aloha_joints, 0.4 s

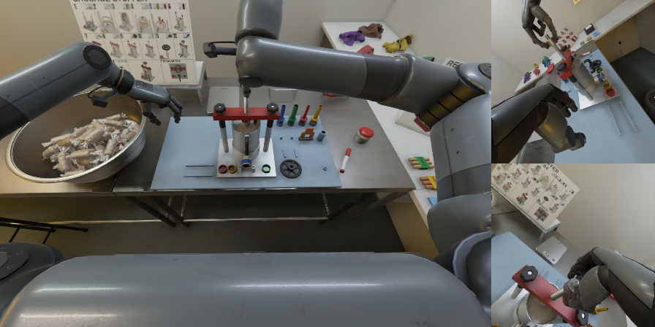R joints 77 48 -65 116 54 -88 79, 571 -1 336, 0 -2 -100, 100 6 0, 26, tips 16 24 124, 25 68 125, 6 67 124, -13 42 57. L joints 43 79 -40 106 111 -63 -43, 550 260 232, 0 0 -100, -31 95 0, 42, tips 17 -17 123, 26 -77 124, 6 -76 124, -13 -41 66. Torso joints 773. Base. Head 0 58. Camera 119 4 653, 52 -1 -85, -1 -100 0
[0.746, 1.387, -0.693, 1.857, 1.935, -1.100, -0.744, 0.44, 0.017, -0.017, 0.123, 0.026, -0.077, 0.124, 0.006, -0.076, 0.124, -0.013, -0.041, 0.066, 1.351, 0.836, -1.126, 2.032, 0.939, -1.538, 1.371, 0.28, 0.016, 0.024, 0.124, 0.025, 0.068, 0.125, 0.006, 0.067, 0.124, -0.013, 0.042, 0.057, 0.773, 0.000, 0.000, 0.000, -0.008, 1.020]

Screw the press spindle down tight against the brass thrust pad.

[0.744, 1.391, -0.689, 1.853, 1.942, -1.104, -0.751, 0.44, 0.017, -0.018, 0.123, 0.027, -0.077, 0.124, 0.006, -0.076, 0.124, -0.013, -0.041, 0.066, 1.285, 0.946, -1.000, 1.940, 1.405, -1.128, 0.307, 0.35, 0.016, 0.021, 0.124, 0.025, 0.072, 0.125, 0.006, 0.071, 0.124, -0.013, 0.042, 0.059, 0.772, 0.000, 0.000, -0.001, -0.008, 1.020]
